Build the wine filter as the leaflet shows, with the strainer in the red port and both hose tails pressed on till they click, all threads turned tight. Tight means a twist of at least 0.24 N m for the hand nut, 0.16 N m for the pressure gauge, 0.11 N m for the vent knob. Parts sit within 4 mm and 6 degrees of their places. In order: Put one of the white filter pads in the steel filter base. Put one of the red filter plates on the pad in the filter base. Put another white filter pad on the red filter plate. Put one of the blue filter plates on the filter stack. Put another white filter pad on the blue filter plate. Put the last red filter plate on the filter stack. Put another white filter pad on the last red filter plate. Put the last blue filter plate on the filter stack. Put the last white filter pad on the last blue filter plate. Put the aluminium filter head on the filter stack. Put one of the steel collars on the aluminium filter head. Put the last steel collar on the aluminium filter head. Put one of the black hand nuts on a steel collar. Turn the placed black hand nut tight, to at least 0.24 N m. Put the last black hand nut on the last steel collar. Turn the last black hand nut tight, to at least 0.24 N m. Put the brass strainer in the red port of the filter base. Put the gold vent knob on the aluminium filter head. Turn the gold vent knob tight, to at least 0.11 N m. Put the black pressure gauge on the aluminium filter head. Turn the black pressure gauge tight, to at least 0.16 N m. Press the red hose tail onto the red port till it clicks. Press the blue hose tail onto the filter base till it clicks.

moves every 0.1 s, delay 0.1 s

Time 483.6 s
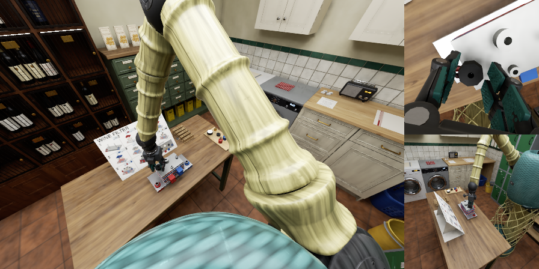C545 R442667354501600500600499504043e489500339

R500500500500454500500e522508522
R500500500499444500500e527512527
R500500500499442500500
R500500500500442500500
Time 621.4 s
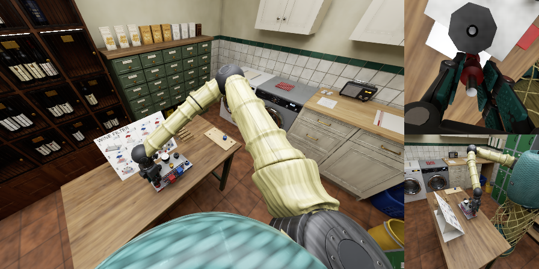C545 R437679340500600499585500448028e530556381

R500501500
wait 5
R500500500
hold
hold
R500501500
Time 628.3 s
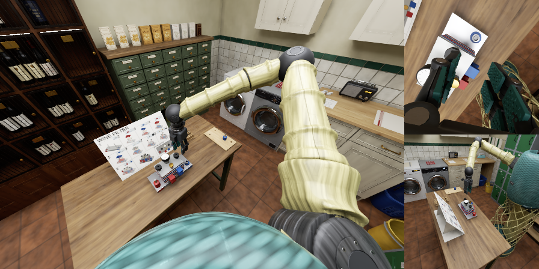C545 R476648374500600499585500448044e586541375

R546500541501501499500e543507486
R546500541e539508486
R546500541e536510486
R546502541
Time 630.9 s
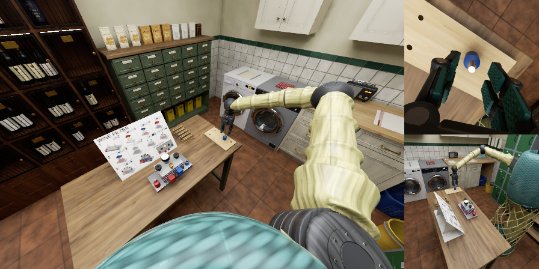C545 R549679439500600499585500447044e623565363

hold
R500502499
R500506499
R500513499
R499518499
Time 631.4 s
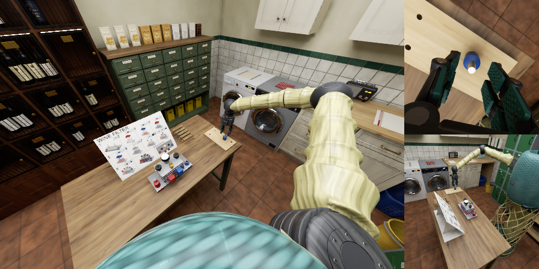C545 R549681439500600499585500447044e623565363

R499522499
R499523500
R500519499
R500514499
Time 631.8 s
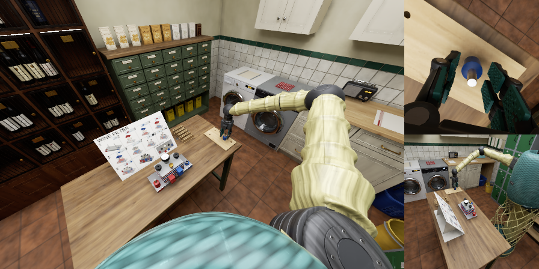C545 R549690439500600499585499447044e620568365

R500508499
R500503500
R499501500
hold
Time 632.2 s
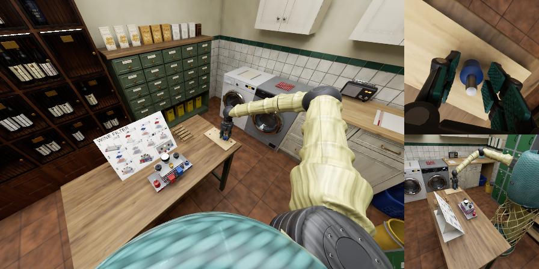C545 R549693439500600499585500447044e619570366

hold
R500499499500500500477
hold
hold
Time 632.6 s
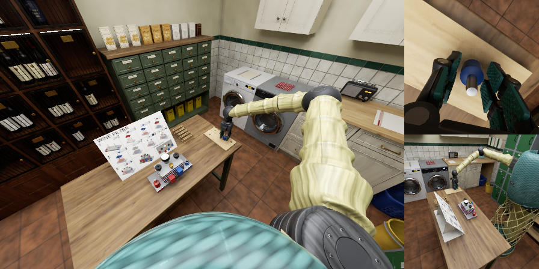C545 R549694439500600499585500447032e619570366

hold
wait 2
R499496500500500500490
R499492499
R497486497
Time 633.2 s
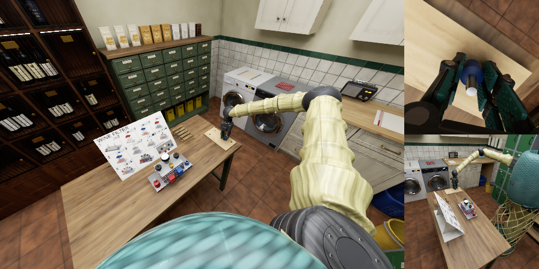C545 R549693439500600499585500447028e619570366

R493481494
R484477487500501499500
R474477478500503499500
R463478469500504500500e498489500
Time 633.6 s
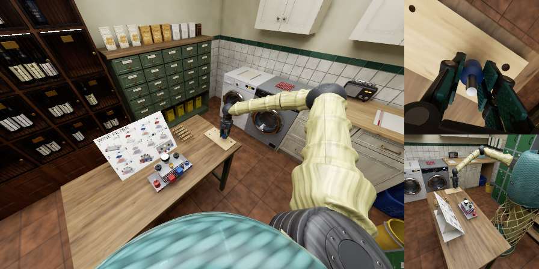C545 R546686436500600500584500446028e620566365

R456480463499504500500e493490503
R454481461499504500500e489488505
R453482460499505500500e485487507
R452482460499505500500e483488508
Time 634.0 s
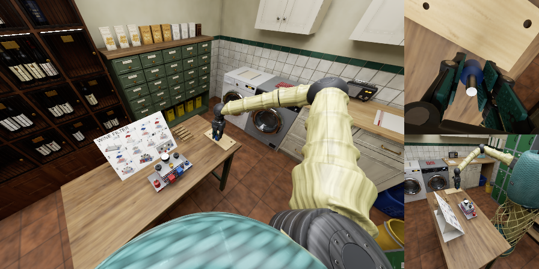C545 R529677422500600500581500441028e617561366

R452482459499504500500
R452481459499504501500
R452481460500505501500
R453481460500505500500
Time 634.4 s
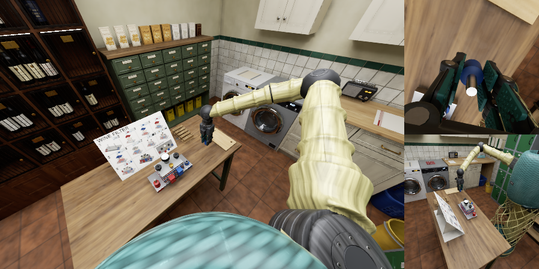C545 R509669404500600500577500436028e609555370

R453482460499504500500
R454484462499504500500e466490511
R457487464499504500500e467492510
R466498471499504501500e470497509
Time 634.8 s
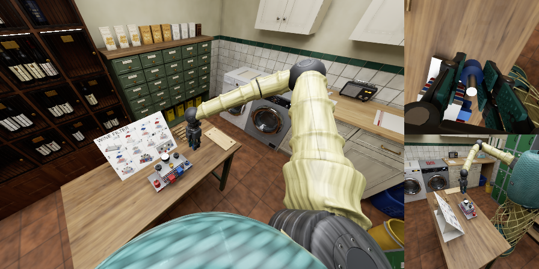C545 R489662388500600500572500431028e595549375

R475509479e475503508
R487523489e482511507
R495531496500501500500e487518507
R499534499e491518506
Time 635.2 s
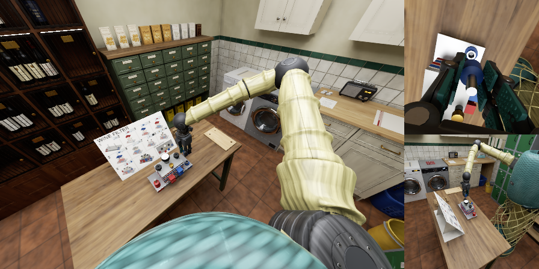C545 R478665378500600499569500428028e583550378

R500531500e492516505
R500524499e495513503
R500516499
R500509500
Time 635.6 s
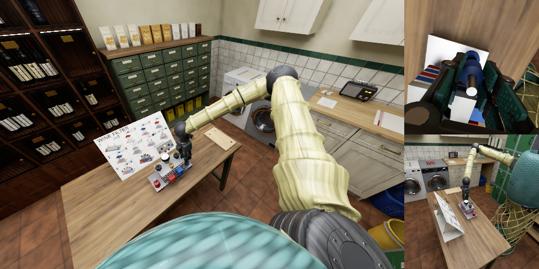C545 R478678378500600499569499427028e579557380

R499503501
hold
R500500499
hold
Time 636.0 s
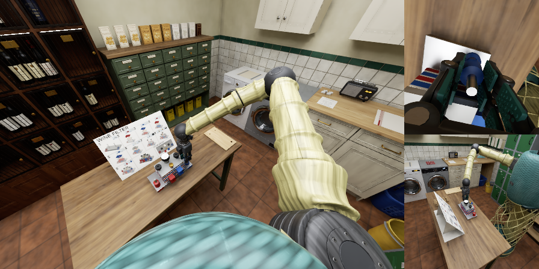C545 R477680378500600499569500427028e578558381

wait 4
R500500500
hold
hold
hold
R500500500
R500502500
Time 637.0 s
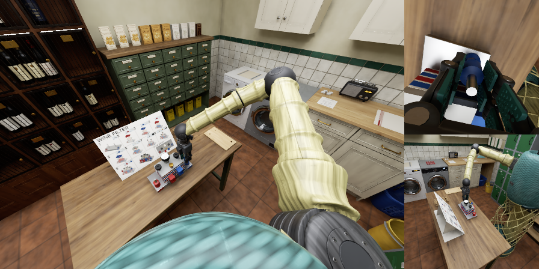C545 R478680378500600500569500427028e579558381

R499504500
R499506500
R500507499
R500507499
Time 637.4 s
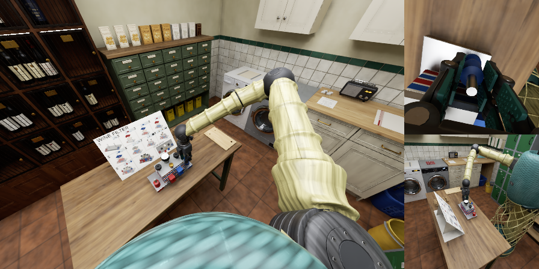C545 R478682378500600499569499427028e578559381

R500504500
R499502500
hold
hold
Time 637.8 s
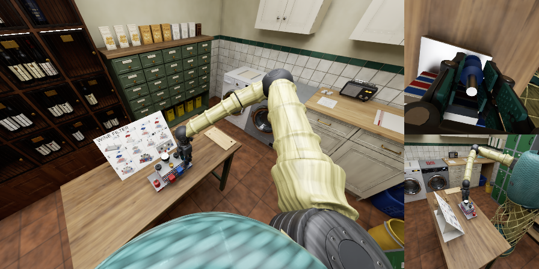C545 R477684378500600499569500428028e577560381

R500500500
hold
Re497496501
R500502500
R499505499
R500510499
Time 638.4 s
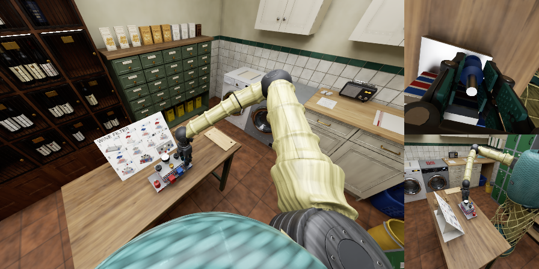C545 R477687378500600499569500428028e576561382

R500510500
R500509500
R500511500
hold
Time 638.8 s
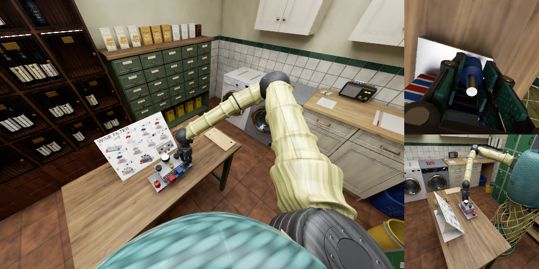C545 R477689379500600500569500427028e575562383

R500510500
R500507500
R500502500
R500499500
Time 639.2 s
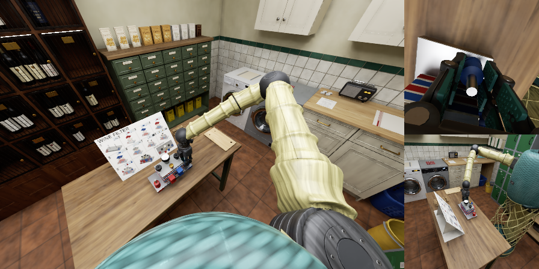C545 R477689379500600500569500427028e575562382

R499497500
R499496500
hold
hold
R499496500500500500505
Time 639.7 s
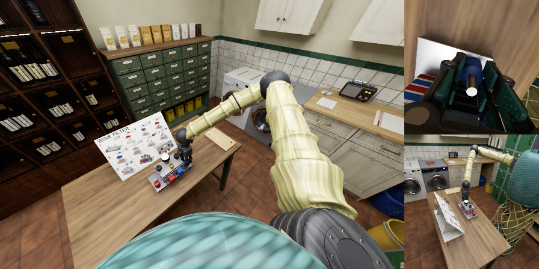C545 R478689378500600500569500427028e576562382

hold
R499495500500500500510
R499494500500500500506
R501493499500500500503
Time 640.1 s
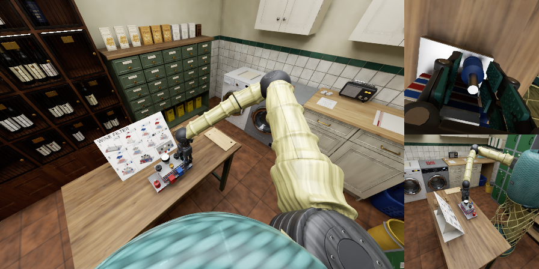C545 R477687378500600500569500427039e576562382

R501488499
R500480499
R500473499
R500468499
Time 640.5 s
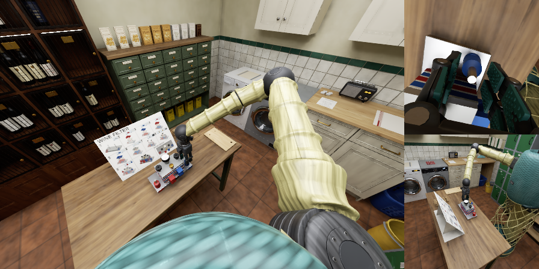C545 R478681378500600500569500427042e578558381

R499466500e509484495
R501467498e511484494
R505468493e513484493
R512469487e519483491
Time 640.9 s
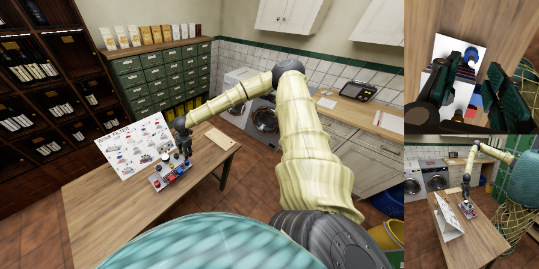C545 R478666377500600500569500427042e582550379

R519470479e525484489
R523474474e528486488
R525479472e528488487
R522484476e524494489
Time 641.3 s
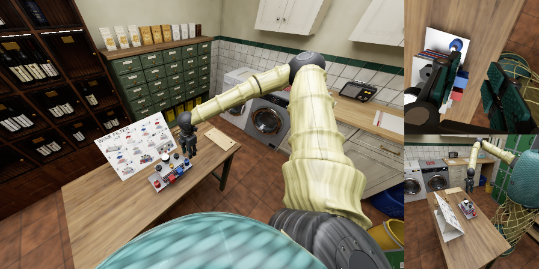C545 R486655369499600500569501427042e592544374

R515489483
R509494490
R504498494
R501499497
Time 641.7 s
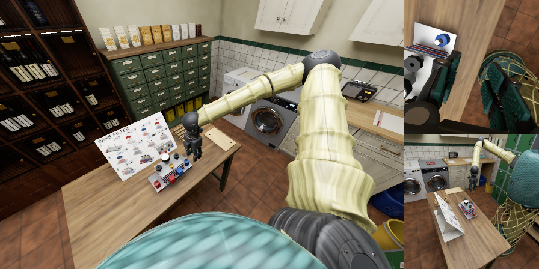C545 R492651362499600500569500427042e601542370

hold
R500500500
hold
hold
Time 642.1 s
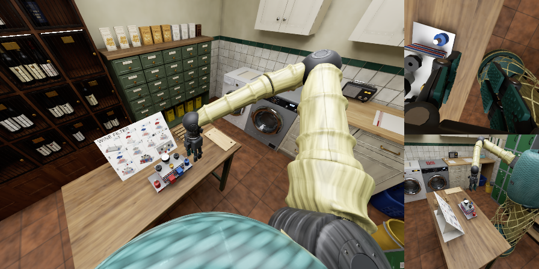C545 R493651362500600500569500427042e601542370

hold
hold
hold
hold
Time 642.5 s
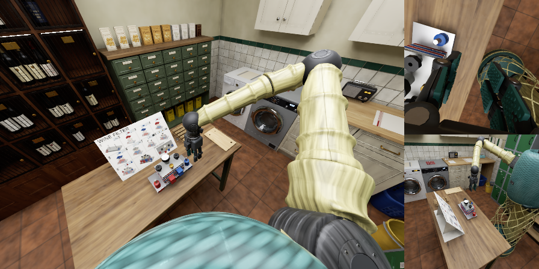C545 R493651362500600500569500427042e601542370

done
